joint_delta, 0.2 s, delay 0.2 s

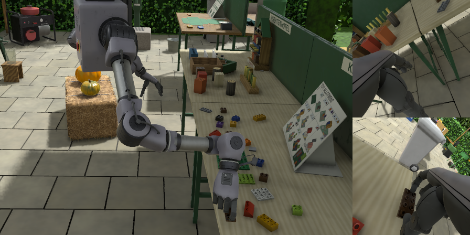R joints -10 50 87 16 -96 116, 298 -675 49, -2 -1 -100, -45 -89 2, 30, tips 15 16 110, 24 77 110, 5 44 63, -12 42 57, -28 40 51. L joints -39 59 111 24 -30 37, 343 481 24, 0 0 -100, -100 0 0, 96, tips 15 12 123, 26 -105 124, 5 -106 125, -16 -106 122, -40 -102 103. Torso joints 490. Base. Camera -199 -1566 819, 30 87 -40, 95 -31 4

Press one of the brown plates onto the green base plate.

R502497499497500499485t502509498i499492497m500500500r500499501l500500501 L500503499502502501500 B547591500
